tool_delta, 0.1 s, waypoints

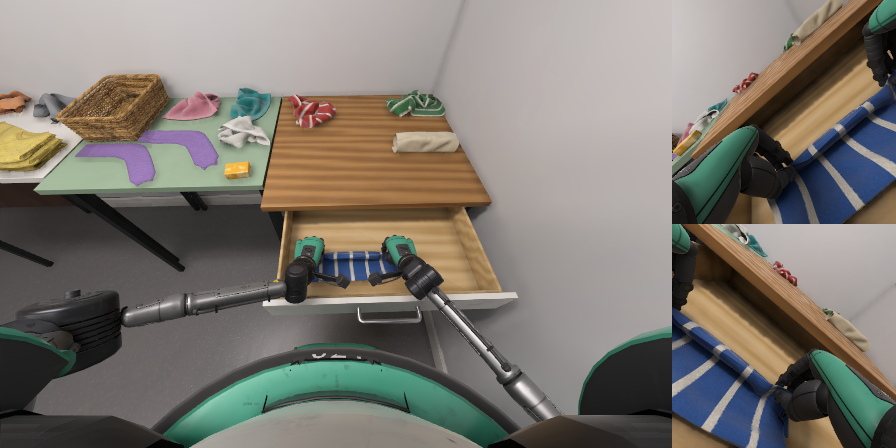R 161 636 322, -3 97 25, -10 -25 96, 0, tips 18 45 122, 22 58 127, 3 52 125, -12 47 122, -28 50 109. L -54 635 318, 4 97 25, -10 26 -96, 0, tips 17 -40 124, 23 -55 127, 4 -54 126, -13 -48 122, -28 -49 110. Base. Head 0 52. Camera 1349, 0 82 57, 100 0 0

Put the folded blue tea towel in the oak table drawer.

R500495505514499500500t503531482i497473488m502490495r500500500l500500500 L500505505486500500500t503464480i497524489m501512493r500501500l500500500 B501500500
